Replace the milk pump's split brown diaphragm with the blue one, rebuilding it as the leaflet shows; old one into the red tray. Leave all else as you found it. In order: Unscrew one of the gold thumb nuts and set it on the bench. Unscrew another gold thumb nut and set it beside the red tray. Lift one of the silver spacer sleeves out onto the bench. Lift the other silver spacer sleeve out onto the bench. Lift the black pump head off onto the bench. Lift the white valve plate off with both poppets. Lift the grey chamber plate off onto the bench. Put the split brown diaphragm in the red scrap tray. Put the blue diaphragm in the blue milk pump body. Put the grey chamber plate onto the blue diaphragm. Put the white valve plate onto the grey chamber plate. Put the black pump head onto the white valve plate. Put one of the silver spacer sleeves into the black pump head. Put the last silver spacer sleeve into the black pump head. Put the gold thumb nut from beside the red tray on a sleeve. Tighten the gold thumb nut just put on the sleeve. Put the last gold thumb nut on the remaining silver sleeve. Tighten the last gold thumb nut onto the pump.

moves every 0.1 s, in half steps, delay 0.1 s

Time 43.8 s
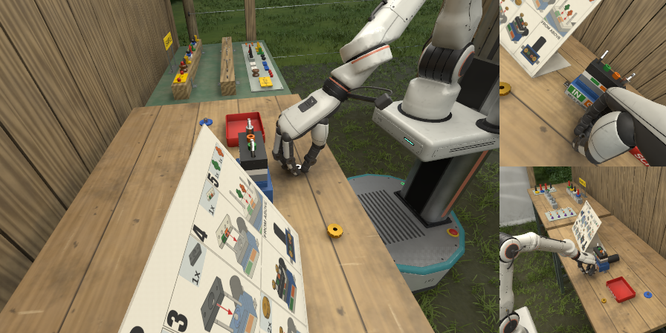C539 R525603374500600500402500482006t522552677i530577678m505582678r482575672l461577655e628484438

hold
hold
hold
Rt499503499i500499500m501498499
R501496502t500501500i500499500m500499500
Rt500499500i500501500m500501500r500501500l500501500
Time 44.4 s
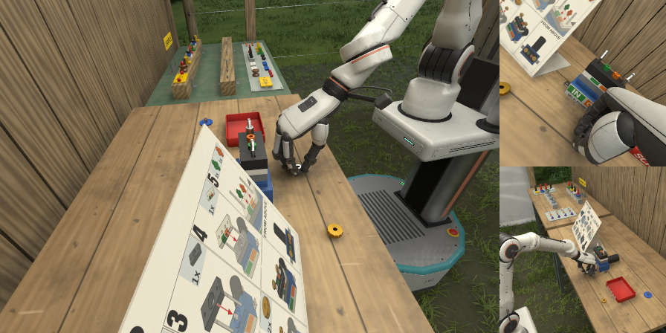C539 R526603374500600500402500482006t522552676i530577678m505582678r482575672l461577655e628484438

Rt500498500i500502500m500502500r500502500l500502500
Rt500498500i500503500r500503500l500503500
Rt500497500i500504500m500503500r500504500l500504500
Rt500492500i500511500m500508500r500513500l500512500
Ri500511500m500507500r500513500l500512500
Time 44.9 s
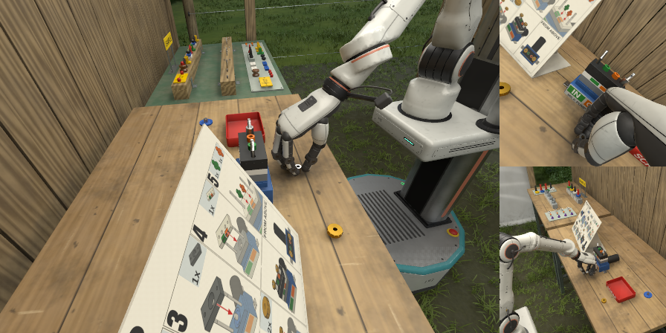C539 R525602374500600500402500482012t522549677i530580678m505585678r482578672l461580655e628484438

Rt499495500m500504500r500510500l500510500
Rl500506500
hold
Rt500499500
hold
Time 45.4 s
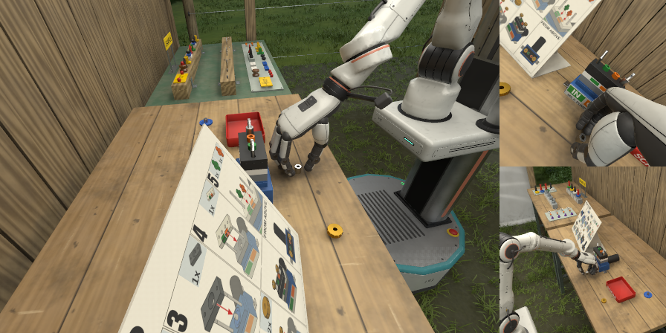C539 R525602374500600500402500482028t521542677i530591678m505591678r482591672l461595655e628484438

hold
hold
R501496502
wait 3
R501478502
R501456502
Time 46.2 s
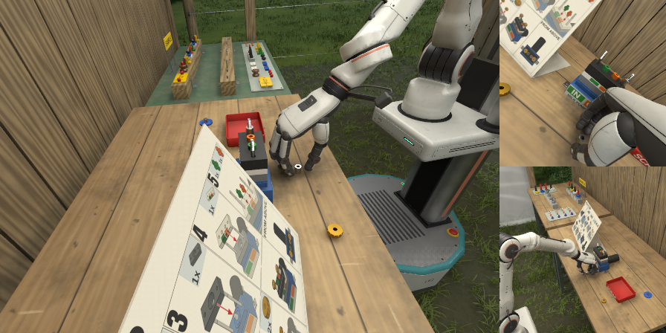C539 R525602374500600500402500482028t521542677i530591678m505591678r482591672l461595655e628484438

R501430502
R501412502
R501400502
R498398501
R487400499500502500500
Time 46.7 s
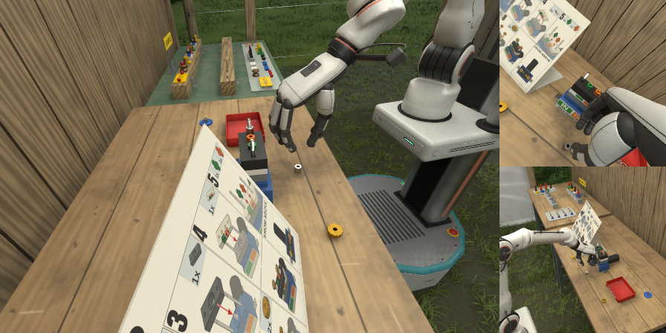C539 R525580375500600500402500482028t521542677i530591678m505591678r482591672l461595655e635481443

R471404500500506500500t500501500m500499500l500499500
R450416500501510497500i500499500
R430432500501514497500
R414448499500516500500
R410464499501518502500
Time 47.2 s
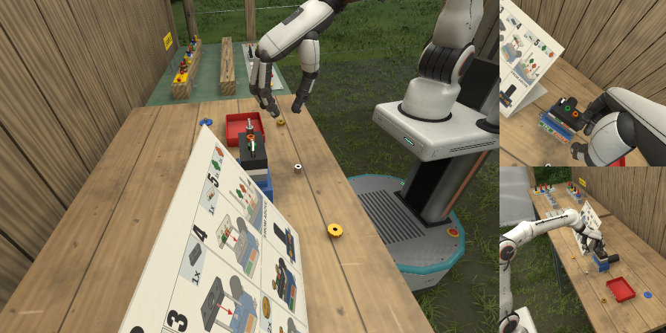C539 R512557374501600500400501492026t521543677i530590678m505590678r482591672l461594655e632482441

R414494499501518502500
R428526499499514503500
R461552500499508503500
R490562502t500502500i500497500m500497500r500498500l500496500
R502554504t500505500i500495500m500494500r500496500l500494500
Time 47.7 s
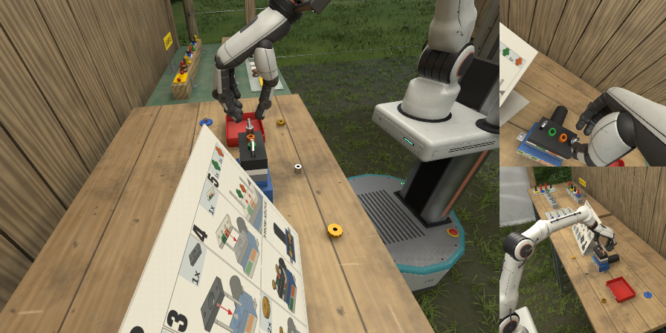C539 R495562373501600500400501504026t521543677i530590678m505590678r482591672l461594655e615490432

R503538503i500495500l500494500
R502518504t500504500i500495500m500494500r500496500l500494500
Rt500504500i500495500m500494500r500496500l500494500
Rt500504500i500495500m500494500r500496500l500494500
R503498501t500504500i500494500m500494500r500496500l500494500
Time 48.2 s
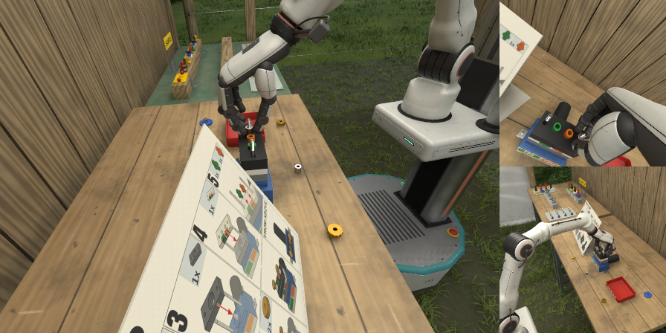C539 R495570374500600500400500503011t522549677i530582678m505581678r482585672l461584655e615490432

Rt500499500i500499500m500494500r500496500l500494500
Rt500504499i500498499m501499499r500492500
Rt500508497i499497498m501500498r500492500
Rt500509497
Rm500498499
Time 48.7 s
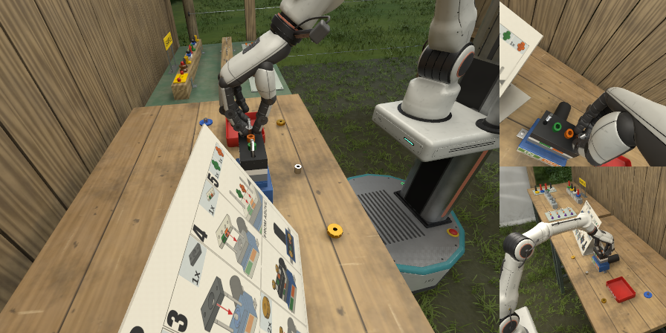C539 R495570374500600500400500503008t521551676i530580678m506579678r482575672l461577655e615490432

Rt501506499i500496499
Rm500497499
hold
Rt501507498
R502494504
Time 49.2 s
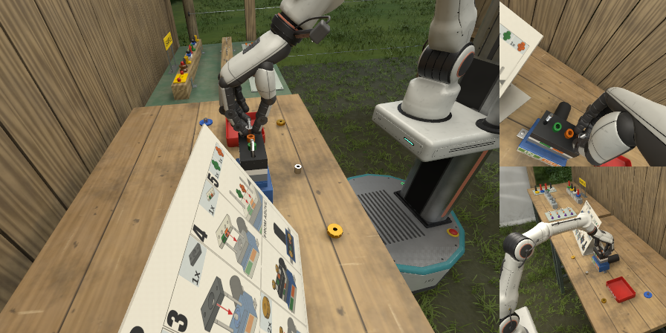C539 R495570373500600500400500503008t521551677i530580678m506579678r482574672l461577655e615490432

R502490504
R502478504t501507498
R501466502
R501448502i499495498
R503440501
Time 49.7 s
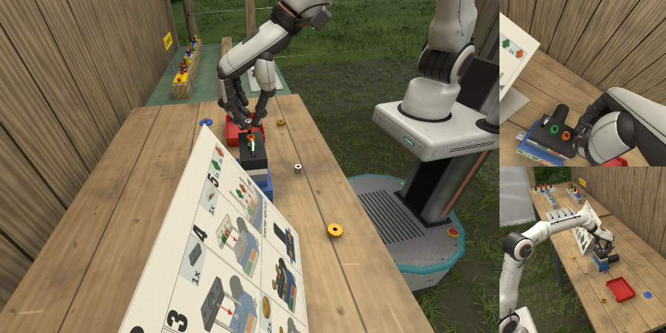C539 R495564374500600500400500504007t522551676i530580678m506579678r482574672l461577655e616490433

R504440500t501509497i500494498m500497498
R509452496
R529472481
R551490466t501508498i499494498
R561512460
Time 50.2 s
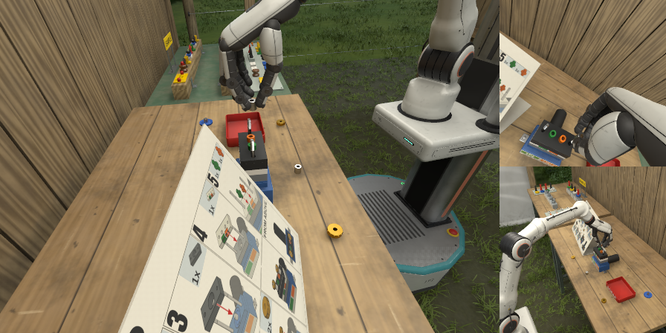C539 R499553370500600500400500504006t522552676i530580678m505579678r482574672l461577655e618489433

R561526460
R561534460
R559534461
R559538461
R556544464
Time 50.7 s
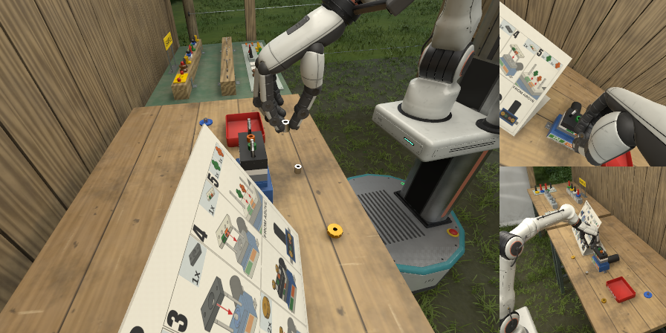C539 R515561358499600500400499504007t522552676i530580678m505579678r482574672l461577655e625486432

R550554469
R541566475
R531582482
R517592490
R509596496
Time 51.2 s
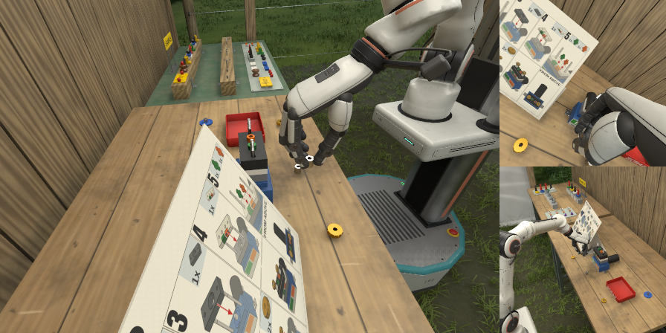C539 R526580350499600500400499503007t522552676i530580678m505579678r482574672l461577655e627486428

R504592500
R502572504
R502552504500500500500
R502532504
R502518504
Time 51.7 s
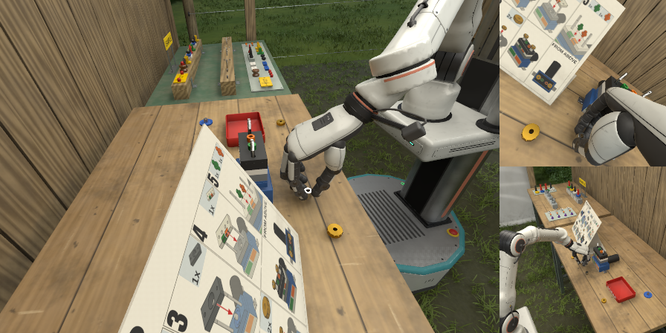C539 R527601350500600500400500503007t522552676i530580678m505579678r482574672l461577655e623490423

R502506504
hold
R501498502
hold
Rt501506498i500495498m500498499
Rt500502500i500498500m500499500
Rt500499500i500501500m500501500r500501500l500501500
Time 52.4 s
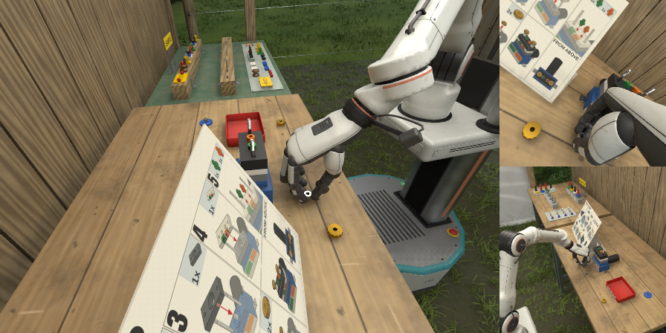C539 R527602350500600500400500503007t522552676i530580678m505579678r482574672l461577655e622491422

R501496502t500499500i500502500m500502500r500502500l500502500
Rt500498500i500502500m500502500r500503500l500503500
Rt500498500i500503500m500503500r500503500l500503500
Rt500495500i500506500m500507500r500507500l500507500
Rt500493500i500508500m500510500r500513500l500512500
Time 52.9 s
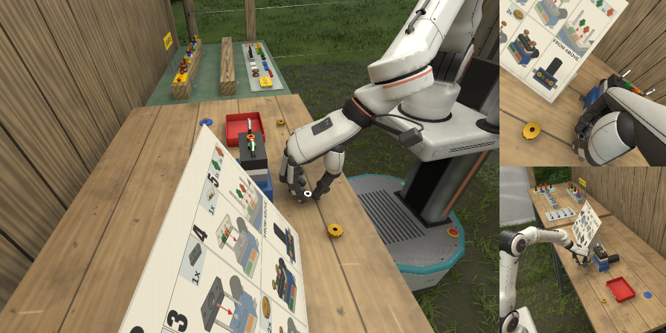C539 R527602350500600500400500503012t521549677i530583678m505581678r482577672l461580655e622491422

Rr500513500l500513500
hold
hold
hold
Rm501500500
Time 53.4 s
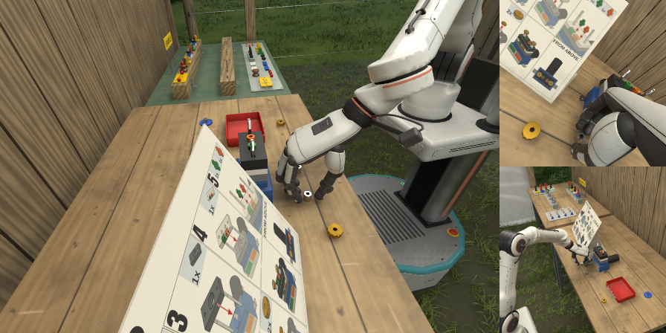C539 R527602350500600500400500503028t521542677i530591678m506591678r482592672l461595655e622491422

hold
hold
hold
R501496502
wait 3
R502478504t500495500i500506500m500505500r500506500l500506500
R501456502t500489500i500511500m500511500r500511500l500511500
R501428502t500484500i500515500m500515500r500516500l500515500
R503412501t500483500i500516500m500517500r500517500l500515499
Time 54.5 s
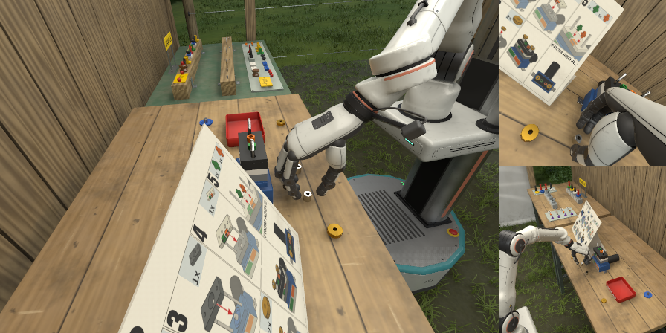C539 R527598350500600500400500503039t521537677i530597678m506597678r482597672l461601655e623490424

R503400501l500511499
R501398502l500506500
R497396503
R490400507500498500500
R467408515500496500500
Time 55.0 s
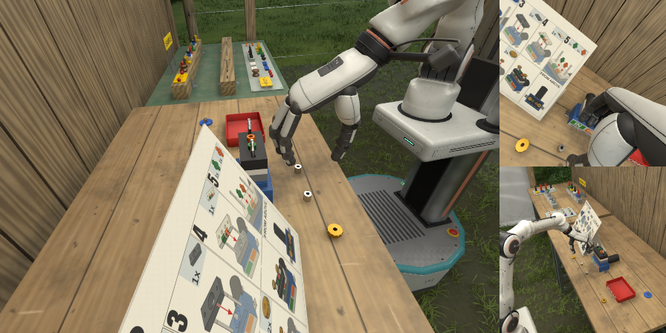C539 R526572350500600500400500503072t521520677i530612678m506613678r482614672l461617655e628486429

R446426526499492498500
R426452535499490498500
R416474542500490500500
R410490544498488501500
R412506544499488503500
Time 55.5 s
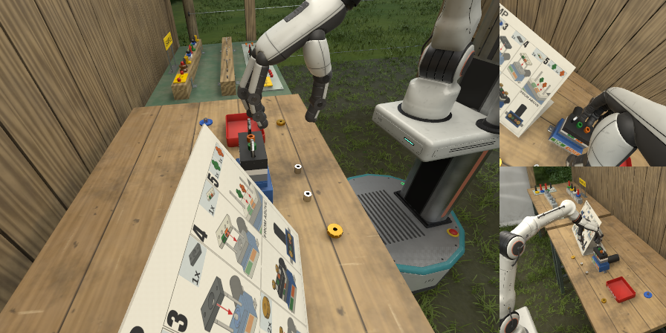C539 R511554357501600501400501496072t521520677i530612678m506613678r482614672l461617655e622488430

R432540535499492503500
R459572521499496503500
R484582509
R498574505499500503500t500505500i500497500m500497500r500497500l500498500
R503558503t500507500i500495500m500495500r500495500l500496500
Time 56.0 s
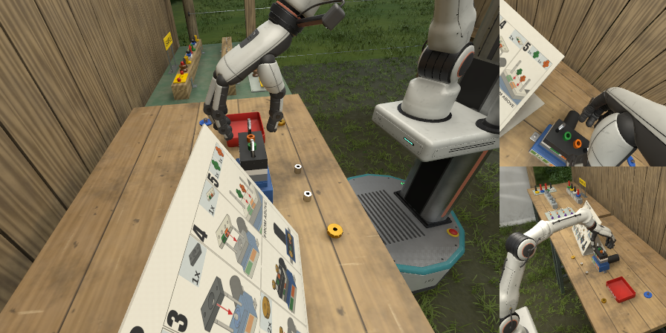C539 R495567364501600500401501489072t521520677i530613678m506614678r482614672l461617655e613492430

R503540503i500495500m500495500l500496500
R503518501t500504500i500494500m500495500r500495500l500496500
R503504501t500503500i500494500m500495500r500496500l500496500
Rt500499500i500494500m500495500r500496500l500496500
Ri500494500m500495500r500496500l500496500
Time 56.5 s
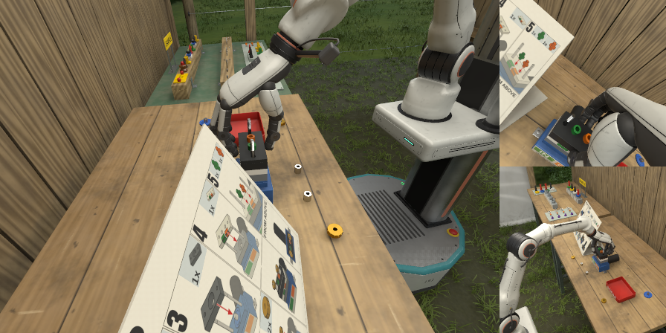C539 R495577365500600500401500489057t521527677i530604678m506606678r482607672l461611655e612492429

Ri500499500m500495500r500496500l500496500
Rm500495500r500496500l500496500
Rt500501500i500498499m499500500r500495500l500495500
Rt501509499i499493499m500499499r500493500l500492500
Rt501518497i499489498m500496498l500494500
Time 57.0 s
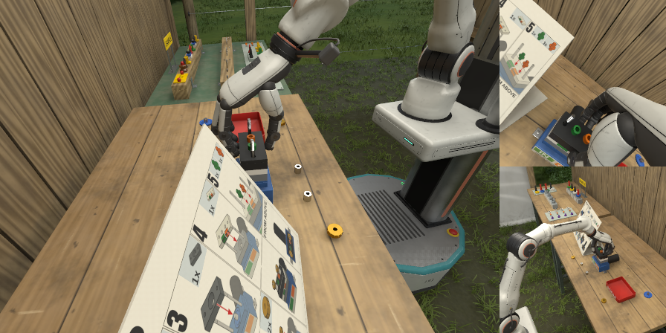C539 R495576364500600500401500489055t521525677i530602678m506601678r482601672l461604655e612492429

Rt502523495i499486497m500494498r500498500
Rt502522496r500497499
R502498504t502522496i500485497m500493499l500499500
Rt501522496
Rl500499500
hold
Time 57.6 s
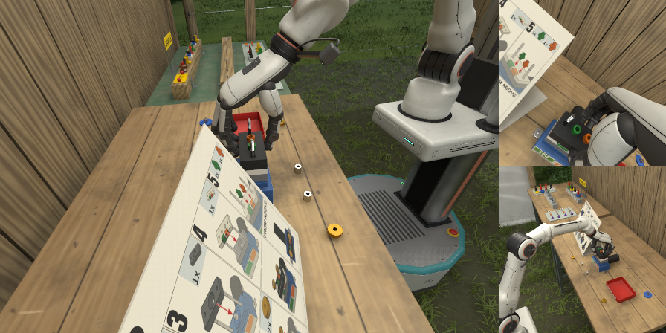C539 R495577364500600500401500489051t521528676i530600678m505600678r482599672l461598655e612492429

R503496501
R501492502
R501482502
R501470502
R503460501
R503452501
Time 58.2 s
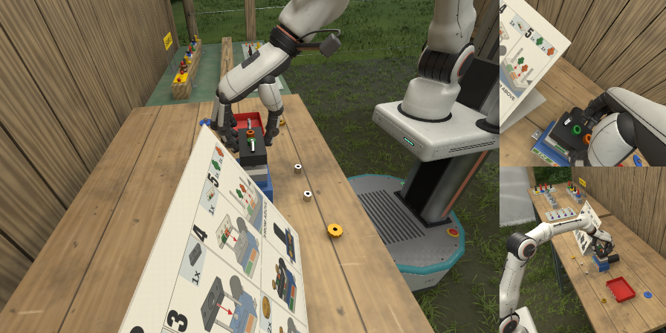C539 R495573364500600500401500489051t521528676i530600678m505600678r482599672l461597655e613492430

R501436502
R502424505
R509424516
R520438530
R536470556
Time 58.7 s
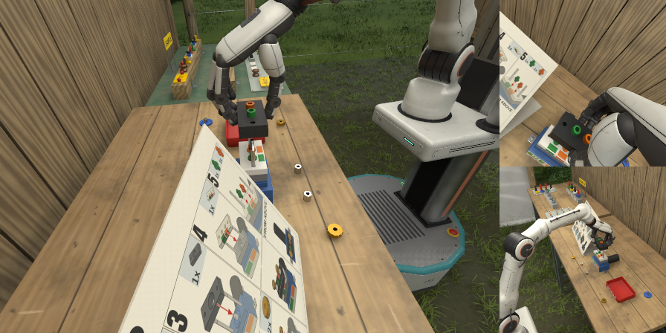C539 R496556366500600500401500489051t521528676i530600678m505600678r482599672l461597655e615490431

R551504580
R556520591
R557518593
R559518594
R559520592
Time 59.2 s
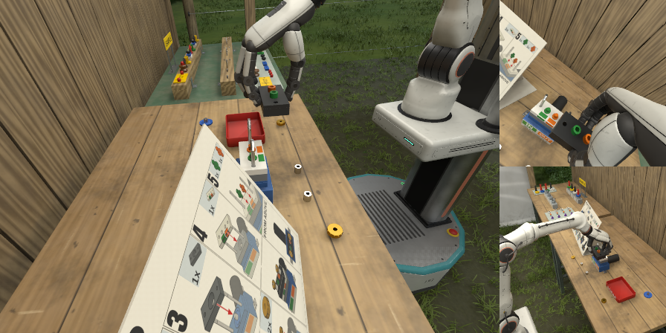C539 R510558388499600500401499489051t521528676i530600678m505600678r482599672l461597655e631482444

R558524590
R554532586
R547550575
R538572562
R526590539
